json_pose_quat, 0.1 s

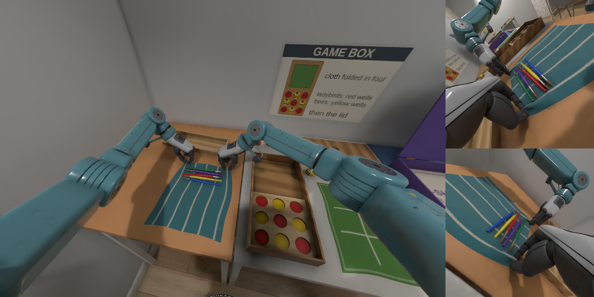R 588 22 16, 0 1 -100, 12 99 1, 0, tips 15 35 124, 16 57 126, 6 43 74. L 610 201 13, 0 0 -100, 9 100 0, 0, tips 16 -40 122, 17 -55 123, 7 -44 64. Base. Head 5 43. Camera 179 7 498, 73 6 -68, 8 -100 0
{"right": {"position": [0.588, 0.022, 0.016], "rotation": [0.001, 0.059, 0.998, 0.005], "gripper": 0.000, "thumb": [0.015, 0.035, 0.124], "index": [0.016, 0.057, 0.126], "middle": [0.006, 0.043, 0.074]}, "left": {"position": [0.610, 0.201, 0.013], "rotation": [0.001, 0.047, 0.999, 0.001], "gripper": 0.000, "thumb": [0.016, -0.040, 0.122], "index": [0.017, -0.055, 0.123], "middle": [0.007, -0.044, 0.064]}, "base": [0.000, 0.000, 0.000], "head": [0.083, 0.742]}

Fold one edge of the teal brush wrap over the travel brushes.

{"right": {"position": [0.588, 0.024, 0.012], "rotation": [0.000, 0.058, 0.998, 0.000], "thumb": [0.015, 0.039, 0.124], "index": [0.017, 0.049, 0.125]}, "left": {"position": [0.610, 0.198, 0.012], "rotation": [0.000, 0.046, 0.999, 0.001], "thumb": [0.016, -0.042, 0.122], "index": [0.017, -0.053, 0.123], "middle": [0.007, -0.045, 0.063]}, "head": [0.084, 0.742]}
